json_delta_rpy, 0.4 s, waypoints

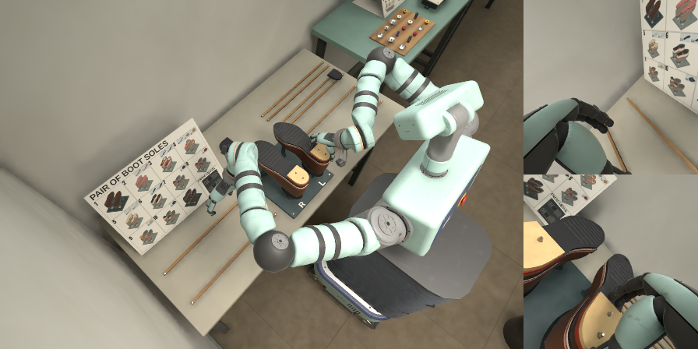R 389 59 205, 1 -3 -100, 100 -1 1, 71, tips 12 -2 105, 18 81 105, 3 81 105. L 509 422 215, 3 -1 -100, 0 -100 1, 67, tips 13 0 105, 17 -79 105, 4 -79 106. Base. Camera 135 639 1158, 32 -35 -88, -74 -67 -1

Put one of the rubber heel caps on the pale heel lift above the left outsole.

{"right": {"position": {"x": -0.4, "y": 0.5, "z": 22.5}, "thumb": {"thumb_x": 0.1, "thumb_y": 0.2, "thumb_z": 0.0}, "middle": {"middle_x": 0.0, "middle_y": 0.2, "middle_z": 0.0}}, "left": {"position": {"x": 0.0, "y": 0.0, "z": 0.1}, "thumb": {"thumb_x": 0.7, "thumb_y": -0.1, "thumb_z": 0.0}, "index": {"index_x": -0.1, "index_y": -0.4, "index_z": -0.1}, "middle": {"middle_x": 0.1, "middle_y": 0.1, "middle_z": 0.1}}, "base": {"forward": 0.1, "left": 0.0, "turn_left": 0.0}}
